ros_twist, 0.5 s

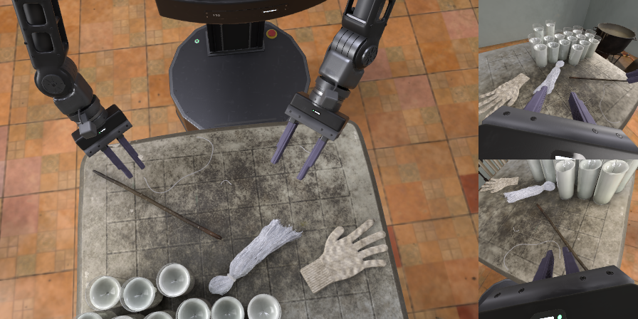R 547 -309 798, 48 33 -81, 55 -83 -1, 23. L 608 37 882, 61 -47 -63, -67 -74 -9, 52. Camera 840 -94 1645, -32 4 -95, 11 99 0

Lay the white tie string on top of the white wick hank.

right_twist: {linear: {x: 0.012, y: 0.009, z: -0.030}, angular: {x: -0.01, y: 0.01, z: 0.00}}
right_gripper: {position: 0.023}
left_twist: {linear: {x: -0.095, y: 0.049, z: 0.034}, angular: {x: -0.02, y: 0.02, z: 0.18}}
left_gripper: {position: 0.052}
